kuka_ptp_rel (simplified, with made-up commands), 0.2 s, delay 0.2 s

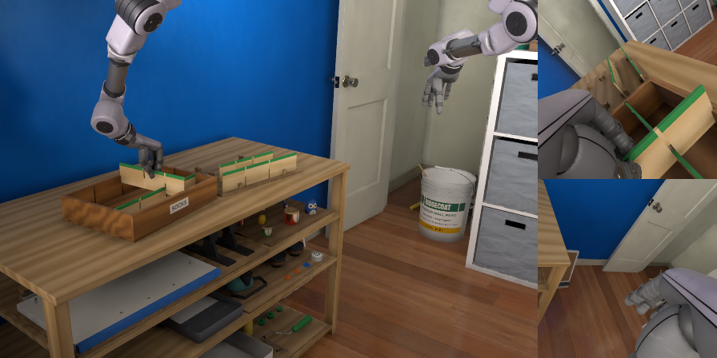R joints -55 30 133 -1 -41 31, 220 -340 1048, 0 0 -100, 100 0 0, 96, tips 15 -12 123, 26 105 124, 5 106 125, -16 106 122, -40 102 103. L joints -37 48 64 134 -48 -123, 92 502 864, 6 -9 -99, -72 68 -11, 0, tips 15 -41 124, 21 -54 126, 5 -52 124, -11 -49 121, -29 -49 110. Torso joints 786. Base. Camera -1400 210 1377, 94 -3 -33, -2 -100 2

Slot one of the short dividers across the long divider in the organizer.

R: PTP_REL {A1 0.04, A2 -0.04, A3 0.00, A4 0.03, A5 -0.03, A6 -0.06}
L: PTP_REL {A1 4.27, A2 -2.17, A3 -5.96, A4 -2.33, A5 -2.81, A6 -1.86}
